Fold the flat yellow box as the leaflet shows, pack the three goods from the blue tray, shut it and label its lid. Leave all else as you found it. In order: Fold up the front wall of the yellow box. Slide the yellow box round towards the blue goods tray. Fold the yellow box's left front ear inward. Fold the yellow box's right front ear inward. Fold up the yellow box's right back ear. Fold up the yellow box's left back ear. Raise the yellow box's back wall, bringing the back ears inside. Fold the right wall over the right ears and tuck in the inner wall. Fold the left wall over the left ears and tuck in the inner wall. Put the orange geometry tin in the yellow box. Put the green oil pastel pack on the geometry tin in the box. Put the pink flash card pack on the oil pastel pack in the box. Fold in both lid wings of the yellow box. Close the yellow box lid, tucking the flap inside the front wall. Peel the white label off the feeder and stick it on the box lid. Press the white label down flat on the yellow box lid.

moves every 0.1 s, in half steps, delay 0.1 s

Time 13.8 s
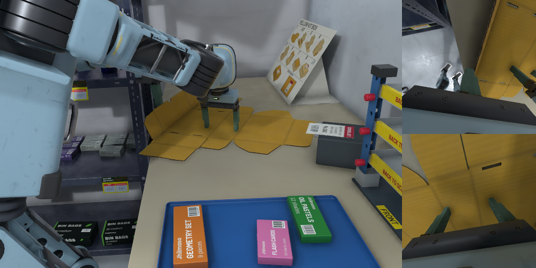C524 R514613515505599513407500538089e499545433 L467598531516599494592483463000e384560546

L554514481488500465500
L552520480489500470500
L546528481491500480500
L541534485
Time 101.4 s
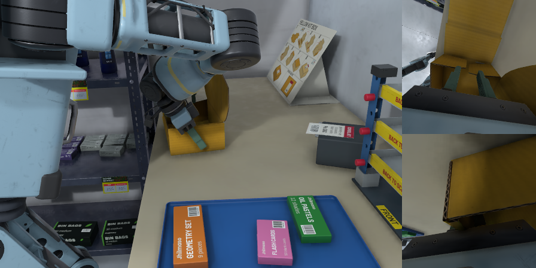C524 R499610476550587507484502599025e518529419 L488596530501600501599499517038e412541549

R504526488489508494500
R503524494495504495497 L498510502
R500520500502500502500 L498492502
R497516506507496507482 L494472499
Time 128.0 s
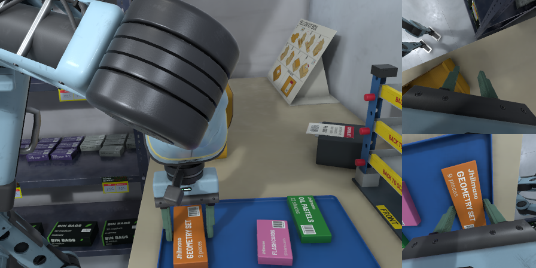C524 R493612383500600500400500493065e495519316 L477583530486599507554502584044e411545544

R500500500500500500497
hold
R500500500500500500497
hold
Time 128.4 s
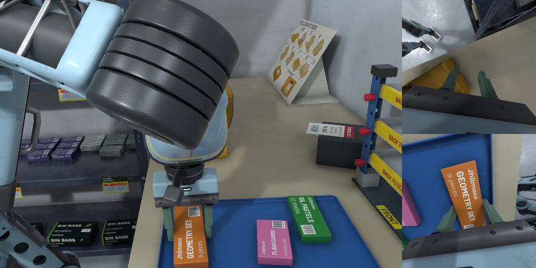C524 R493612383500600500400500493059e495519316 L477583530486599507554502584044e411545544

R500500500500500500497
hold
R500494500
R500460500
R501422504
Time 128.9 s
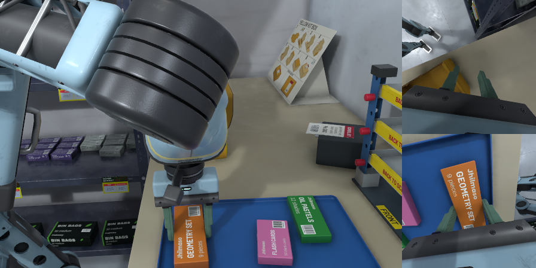C524 R493611383500600500400500493058e495519316 L477583530486599507554502584044e411545544

R501410520
R502418539500498500500
R506440564500496500500
R506462582500496502500e552482578
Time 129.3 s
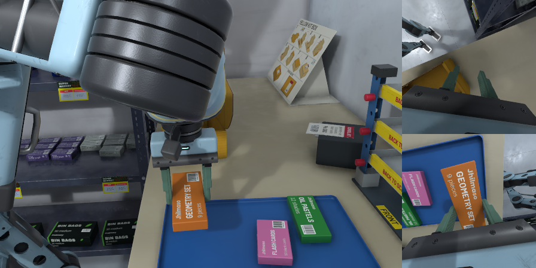C524 R493593389500600500400501492058e495513314 L477583530486599507554502584044e411545544

R507476592500496502500e555484594
R506478594500496500500e547488595
R505482594500496498500e539494594
R505484594502496498500e531494594
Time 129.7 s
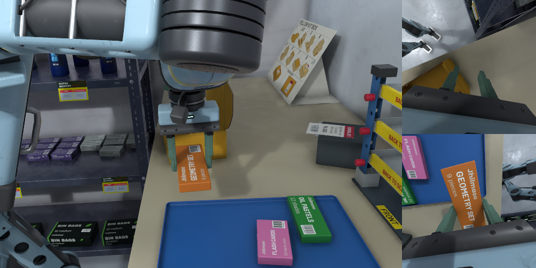C524 R494588408500600500401500489058e506510333 L477583530486599507554502584044e411545544

R500490595502494500500
R496494597
R494500594500496500500
R494500594500494500500
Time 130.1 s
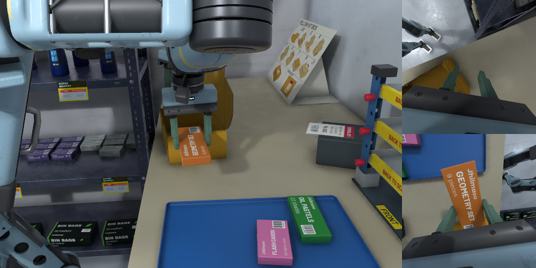C524 R494587429500600500401500486058e511510354 L477583530486599507554502584044e411545544

R494500594e499504593
R492502594500496500500e493502592
R492500594e489506589
R492502594502496500500e485510587
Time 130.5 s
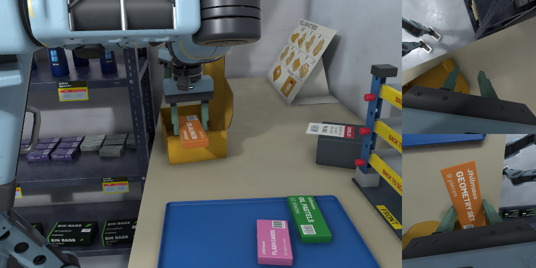C524 R492587450500600499402499482058e511511375 L477583530486599507554502584044e411544544

R494500594e480510586
R494498594e471510586
R494500594e465510585
R493502592e461512585
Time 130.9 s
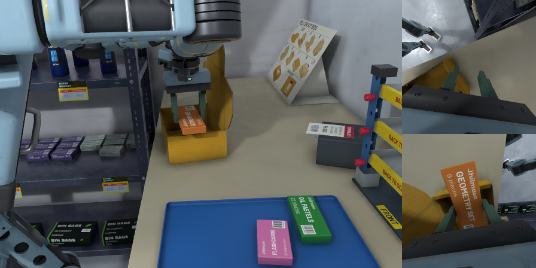C524 R491587471499600500402499481058e507514394 L477583530486599507554502584044e411545544

R494502584e458512578
R496502572e460510566
R497500542
R498500514
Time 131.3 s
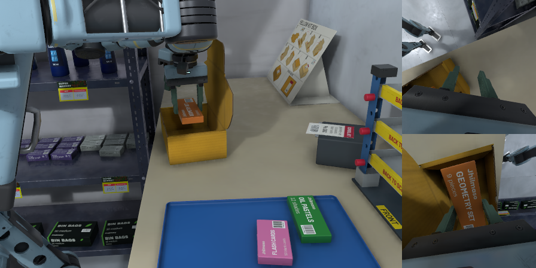C524 R489588488500600500402500481058e498516411 L477583530486599507554502584044e411544544

hold
R502498498
hold
hold
hold
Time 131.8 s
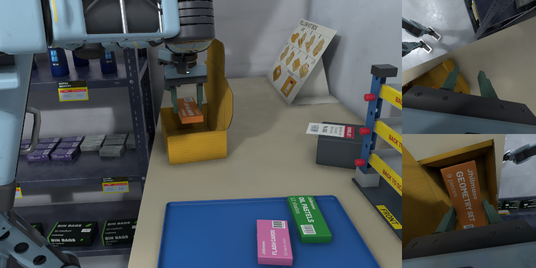C524 R489588488500600500402500481058e497516413 L477583530486599507554502584044e411545544

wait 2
R500528500
R500558500
R500570500
R502566502
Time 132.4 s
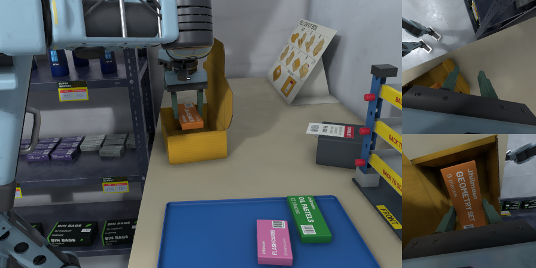C524 R489594488500600500402500481058e496520413 L477583530486599507554502584044e411545544

R500566502
R500564502e482534513
R500548500e484522511
R500530500500502500511e489514506
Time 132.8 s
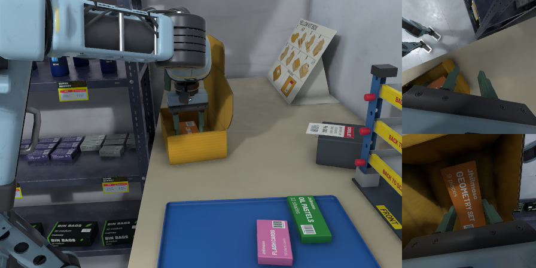C524 R490609489500600500402500481058e492529415 L477583530486599507554502584044e411545544

R500514500e495508503
hold
hold
R502492500
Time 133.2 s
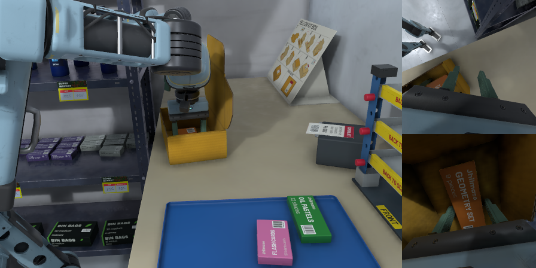C524 R489613489500600500402500481069e491531416 L477583530485599507554502584044e411545544

R502458500
R500420500
R500402498
R500408490e525442484
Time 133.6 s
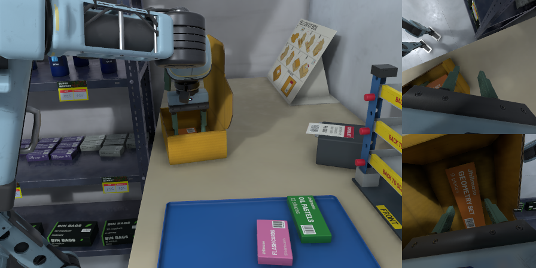C524 R490604489500600500402500482069e493526415 L477583530486599507554502584044e411545544

R504426464
R509450435
R510474415500502500500
R512492407500504500496
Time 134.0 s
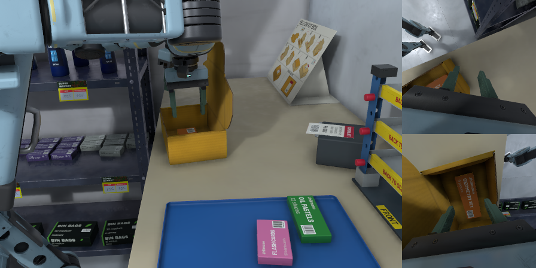C524 R491588481500600500402500482069e501516406 L477583530486599507554502584044e411545544

R510500402e535486413
R512500403498504500500e529484414
R512500403498506500500e523488411
R510504404500506502500e519494410
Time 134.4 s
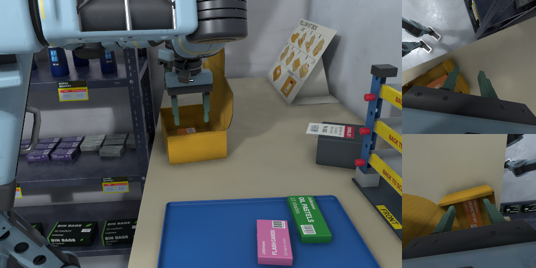C524 R493587460501600501401501484065e509512387 L477583530486599507554502584044e411544544

R514500405500504502500e513492409
R520502406498504500500e507494408
R537504413498506500500e501494411
R552510419e495498418
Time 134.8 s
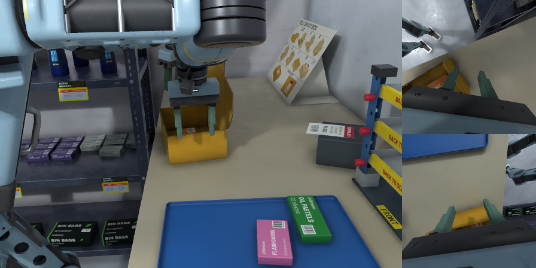C524 R497587440500600501401500488065e512511366 L477583530486599507554502584044e411545544

R565510430500504500500e492500426
R571512437500506500500e491502436
R575514440498506500500e489504443
R577514440498506500500e490502454
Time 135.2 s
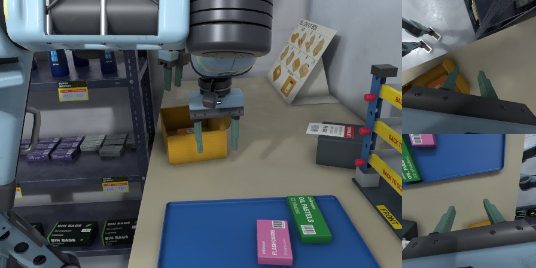C524 R510589424500600500400500492065e511511350 L477583530486599507554502584044e411545544

R575514440500504500500
R575514438500504500500
R575512440500506500500
R575512440500506500500
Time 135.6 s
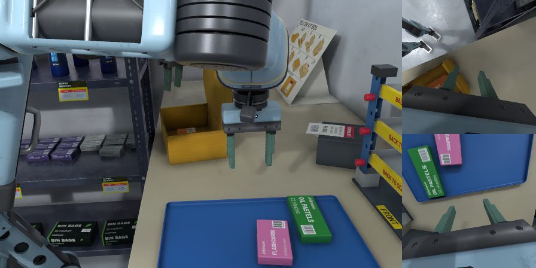C524 R527592411500600500400500496065e508512340 L477583530486599507554502584044e411545544

R575512440500504500500e493502481
R571512441500504500500e494500485
R561510449500506498500
R547508461498506498500
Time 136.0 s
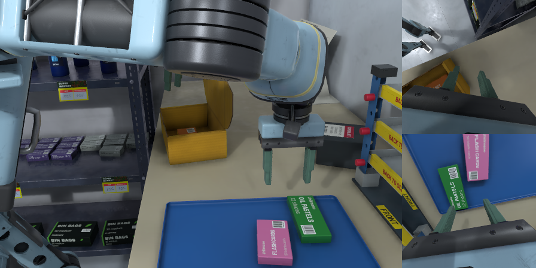C524 R543595398499600500400499499065e506513335 L477583530486599507554502584044e411545544

R526504480
hold
R500500500500500500500
hold
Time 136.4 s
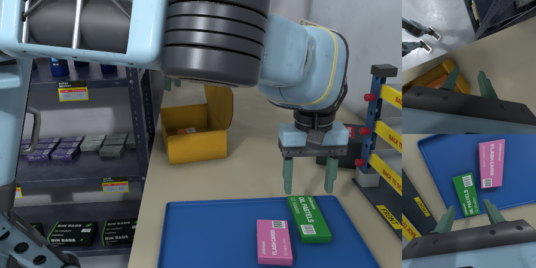C524 R549596393500600500400500502065e506514334 L477583530486599507554502584044e411545544

hold
hold
R504524501
R506550499
R504562499
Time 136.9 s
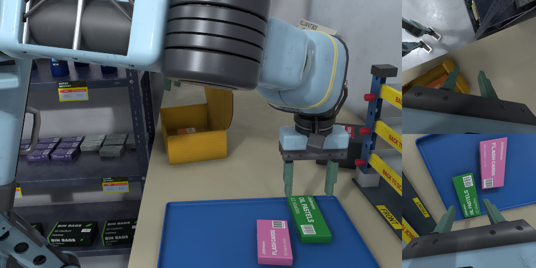C524 R550600393500600500400500502065e506515335 L477583530486599507554502584044e411545544

R504558499
R502546500
R500530500
R500514500
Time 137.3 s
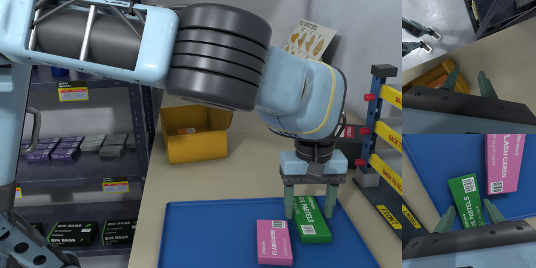C524 R551611392500600500400500502065e507521338 L477583530486599507554502584044e411545544

Re501496504
hold
R500500500500498500497
hold
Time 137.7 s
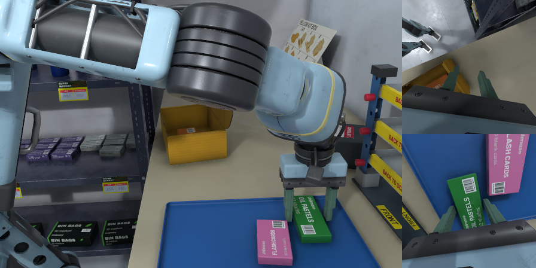C524 R551612393500600500400500502065e507521339 L477583530486599507554502584044e411544544

R500500500500500500497
hold
R500498500500500500497
hold
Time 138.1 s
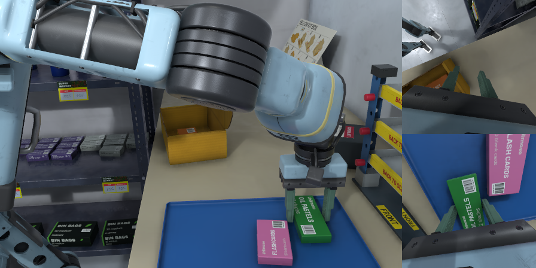C524 R550612393500600500400500501056e507521339 L477583530486599507554502584044e411545544

R500500500500500500497
hold
R500500500500500500497
hold
R500494500500500500497
R500458500500500500497
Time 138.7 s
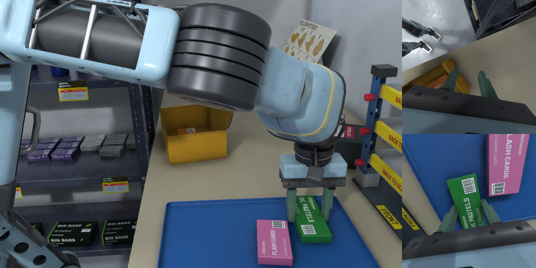C524 R550612392500600500400500501054e507521339 L477583530486599507554502584044e411545544

R497420504500500500497
R483410515500500500497
R463424528500498500497e498460486
R442450543500496500497e501470496
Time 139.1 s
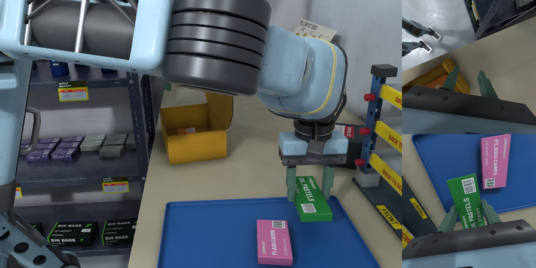C524 R549598394500600500400500501054e506515335 L477583530486599507554502584044e411544544

R428476555500494500500e505484509
R423488562500492500500
R421490562500492502497
R423488560500494502500
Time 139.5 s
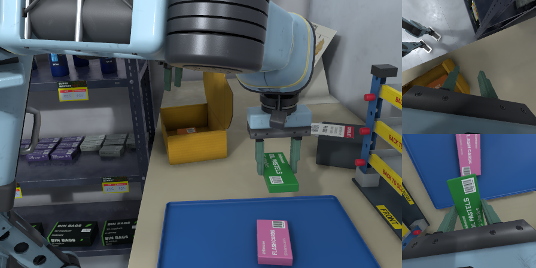C524 R534591405501600500400501497054e507511336 L477583530485599507554502584044e411545544

R423488562500494500500
R421490562500492500500e513492545
R421490560500492500500e512492549
R423488560502494500500e511496553
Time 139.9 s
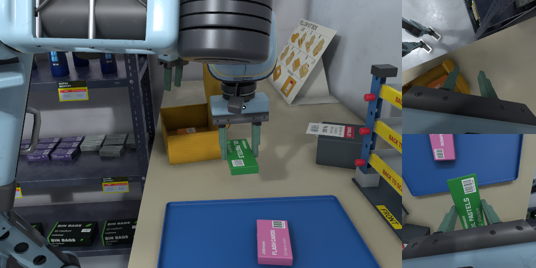C524 R517589418501600500400500492054e510510344 L477583530486599507554502584044e411545544

R425490562502494502500e510498561
R434492570500492502500
R444492580500492500500
R462498591500494500500
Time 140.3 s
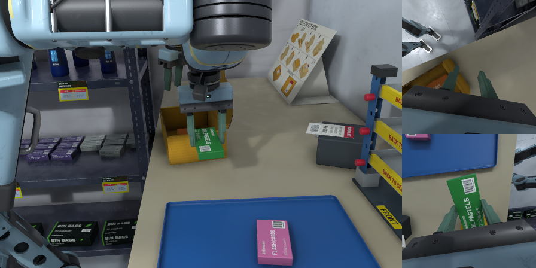C524 R501586431500600500401500486054e512509358 L477583530486599507554502584044e411544544

R480500596500494500500
R485504599e490506596
R487504599502496500500e484506595
R490502598e477508591
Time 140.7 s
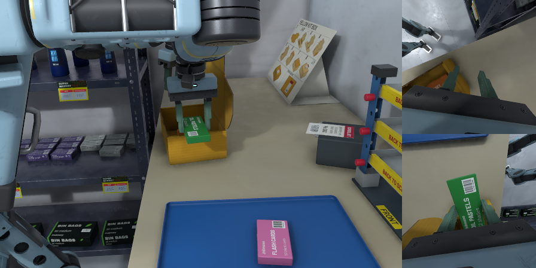C524 R495587452500600499402500482054e511512379 L477583530485599507554502584044e411545544

R490502598e471512590
R489502600e464512591
R490504598e459516588
R491500590500500500500e456512582
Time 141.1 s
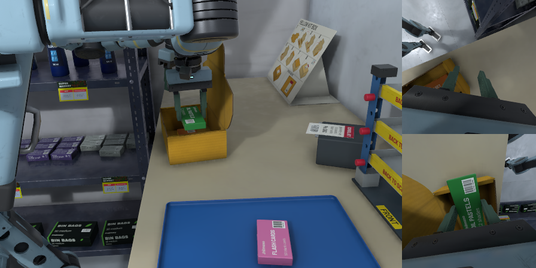C524 R492587474500600500402500481054e504514399 L477583530485599507554502584044e411545544

R491502576e456510570
R494502546
hold
hold
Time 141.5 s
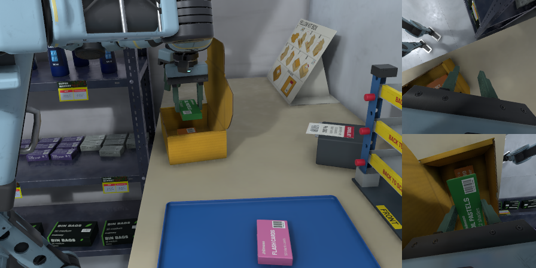C524 R490587490500600499402500481054e496516414 L477583530486599507554502584044e411545544

hold
hold
hold
R502534500
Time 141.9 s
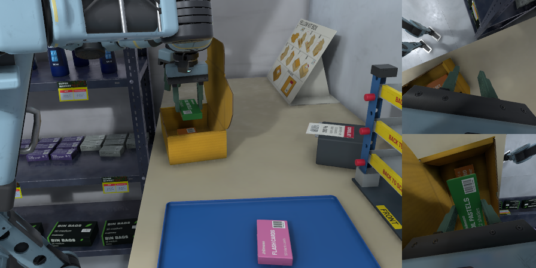C524 R490587489500600500402500481054e496516414 L477583530486599507554502584044e411545544

R502568500
R498582500
R500574500
R500556498
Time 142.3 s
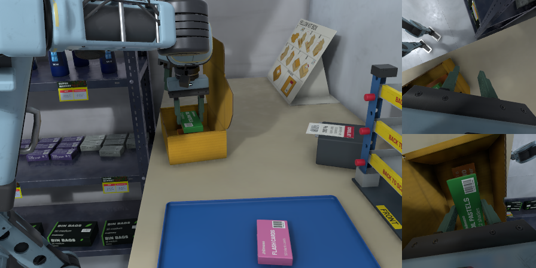C524 R490599490500600500402500481054e494523415 L477583530486599507554502584044e411545544

R500536498500500500511
R500516500
R500506500
hold
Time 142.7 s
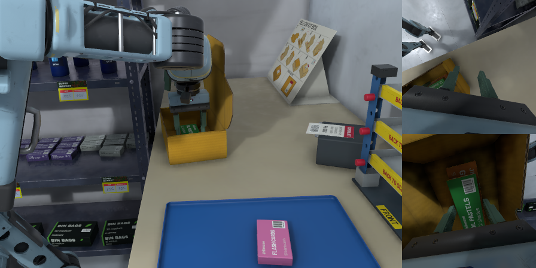C524 R490608489500600500402500481065e492529416 L477583530486599507554502584044e411545544

R500494500e504488499
R500456500e513466496
R500418498e520448487
R503404484
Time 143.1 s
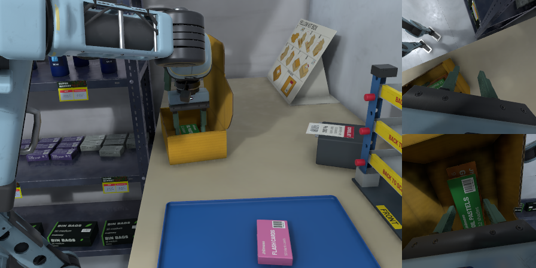C524 R490604489500600500402500481065e493526416 L477583530485599507554502584044e411545544

R502416464
R507448434500500500500
R511478411500502500500e549474415
R513496399500504500500e546482408
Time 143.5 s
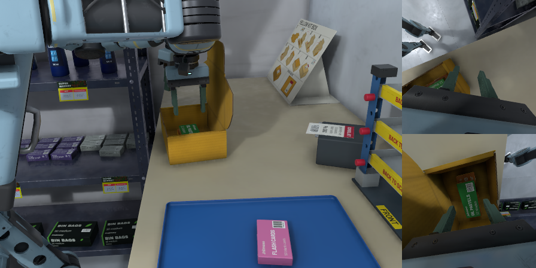C524 R491587481500600500402500481065e501515406 L477583530486599507554502584044e411545544

R513500399500506500500e538486407
R511502398500508502500e530490406
R511498398500510502500
R513502397498510500500
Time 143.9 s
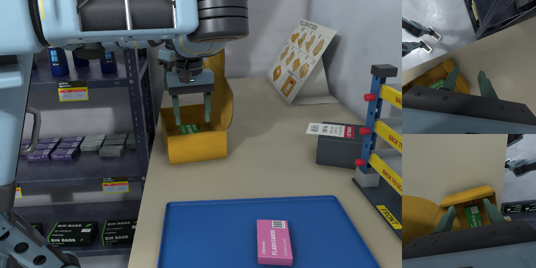C524 R494586460500600501401500485065e509512386 L477583530486599507554502584044e411545544

R515502397498508500500
R520504402500508500500e504492403
R528506403500508502500e498492404
R540510407498508502500e493498408
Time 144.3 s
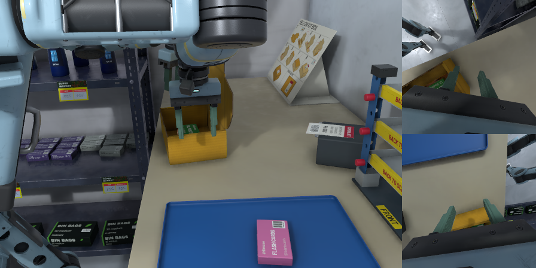C524 R498587437500600501400501492065e512510364 L477583530486599507554502584044e411544544

R547514411498508500500e487502409
R549514411498508500500e482500414
R549512411500508500500e477500417
R551514413500508500500e475502421
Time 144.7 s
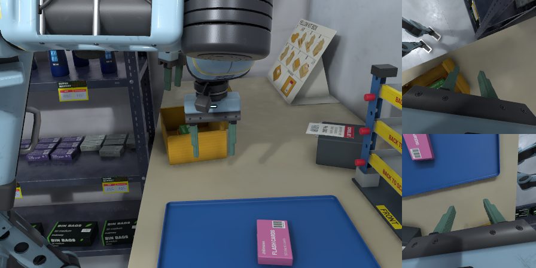C524 R507589418500600500400500498065e509510344 L477583530486599507554502584044e411544544

R551514413500508500500e471502428
R551514411498508500500
R549514411498508500500
R549514411500508500500
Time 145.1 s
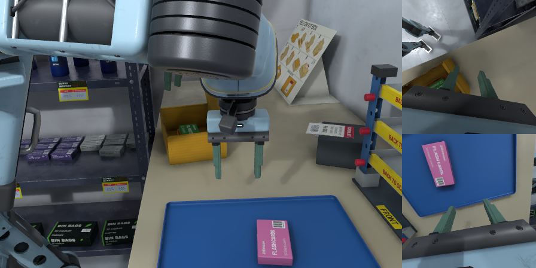C524 R519592399500600500400500505065e503511327 L477583530486599507554502584044e411545544

R549514415500510500500
R543512426500510500500
R532508444500508500500e482496475
R517504470
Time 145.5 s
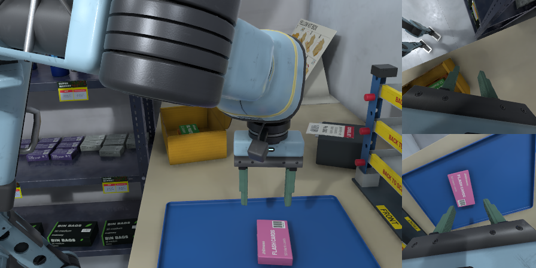C524 R529595381500600500401500511065e496512316 L477583530486599507554502584044e411545544

hold
hold
R500500500
hold
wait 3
